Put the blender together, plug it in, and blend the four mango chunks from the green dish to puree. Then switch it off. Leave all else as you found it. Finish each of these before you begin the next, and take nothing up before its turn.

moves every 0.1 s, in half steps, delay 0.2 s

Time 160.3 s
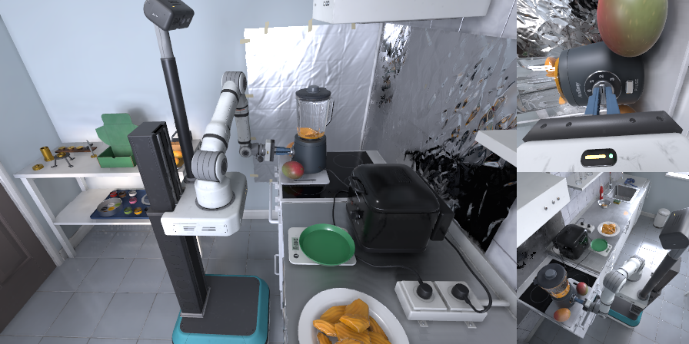C532 R534664568599510499490599502010e471566550

hold
hold
hold
hold
hold
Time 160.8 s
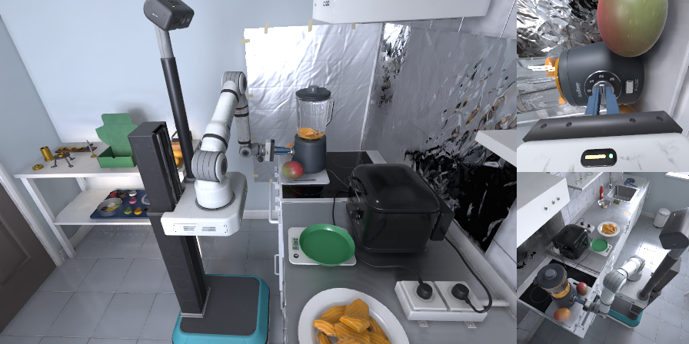C532 R534664568599510499490599502010e471566550

hold
hold
hold
hold
hold
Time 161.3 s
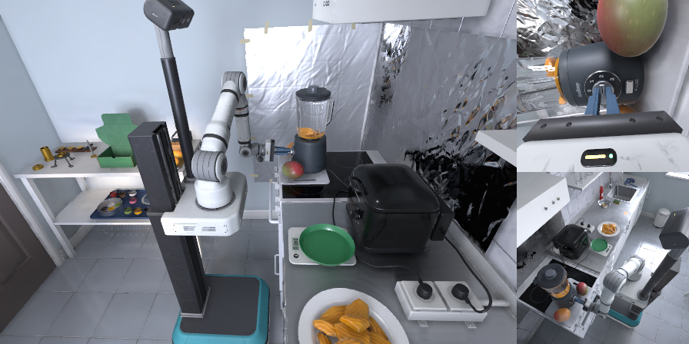C532 R534664568599510499490599502010e471566550

hold
hold
hold
hold
hold
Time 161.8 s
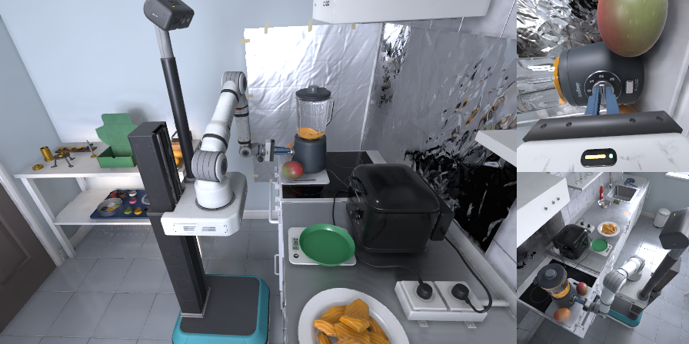C532 R534664568599510499490599502010e471566550

hold
hold
hold
hold
hold
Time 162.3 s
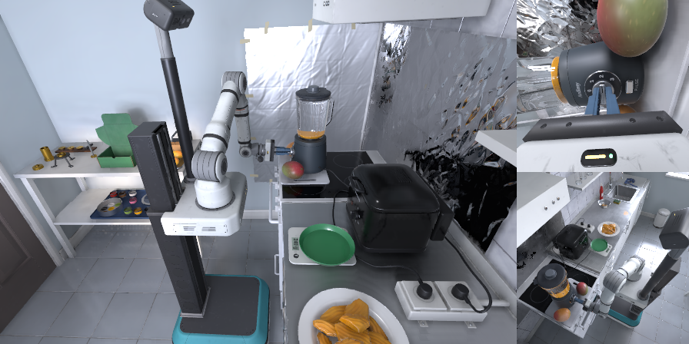C532 R534664568599510499490599502010e471566550

hold
hold
hold
hold
hold
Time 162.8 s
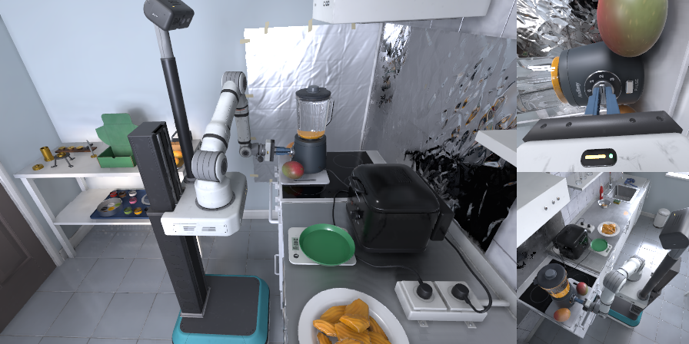C532 R534664568599510499490599502010e471566550

hold
hold
hold
hold
hold
